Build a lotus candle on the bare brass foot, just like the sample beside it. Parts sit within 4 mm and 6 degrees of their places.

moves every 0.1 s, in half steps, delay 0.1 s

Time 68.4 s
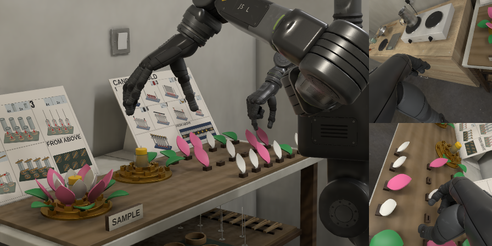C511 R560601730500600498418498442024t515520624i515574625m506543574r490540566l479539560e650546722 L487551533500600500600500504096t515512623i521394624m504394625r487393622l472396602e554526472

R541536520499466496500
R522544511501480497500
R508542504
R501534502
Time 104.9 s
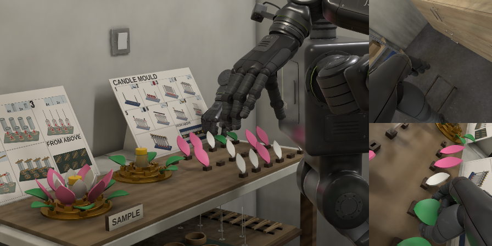C511 R525622772502600499436500423019t515523624i515572625m506543574r490540566l479539560e590561742 L526551499500600500582500557096t515512623i521394624m504394625r487393622l472396602e615526483

Rt500503500i500496500
Rt501500500i500499500
Rt501504499i501496499m500500499r500500498l500500498
Rt501506499i501494499m500500497r500500497
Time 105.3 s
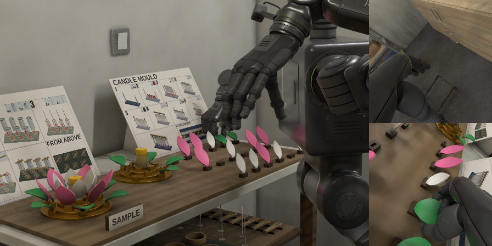C511 R525622772502600499436500423017t515524624i515570625m506543574r490540566l479539560e590561742 L526551499500600500582500557096t515512623i521394624m504394625r487393622l472396602e615526484

Rt500507499i501494499r500500497l501500497
R499494498m500500497r500500497
R499488498t500505499i500495499m500500497r500500497l501501498
R499482498m500500497r500500497l500500498
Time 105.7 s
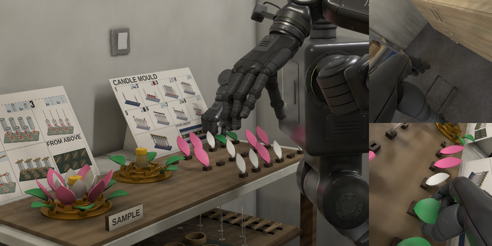C511 R525622772502600499436500423014t515526624i516568625m506543570r490540562l479539556e590561742 L526551499500600500582500557096t515512623i521394624m504394625r487393622l472396602e615526484

R498472497m500500497r500500497l500500498
R498460497
R498446497m500500497r500501498l500501498
R499436498
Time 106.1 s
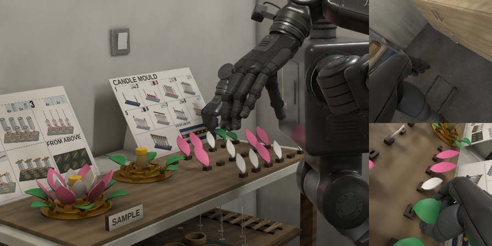C511 R525616772502600499436500423014t515526624i515568625m506544567r490540559l479540554e591560742 L526551499500600500582500557096t515512623i521394624m504394625r487393622l472396602e615526484

R499436498
R499444498m500501499r500501499l500501499e502500499
R496460498
R497480499
